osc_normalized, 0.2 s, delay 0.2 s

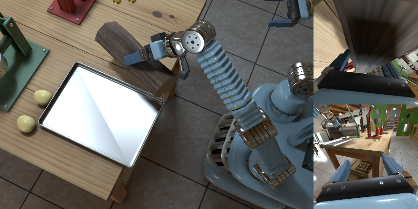R 317 -257 70, 89 45 -7, 45 -89 9, 94. L 639 157 138, 69 21 -70, 35 74 57, 89. Camera 417 583 990, 12 -34 -93, -91 -42 4

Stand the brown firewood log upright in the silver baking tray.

[0.000, 0.000, 0.000, 0.000, 0.000, 0.000, -1.00, -0.018, 0.076, 0.055, 0.168, 0.030, -0.149, -0.69]
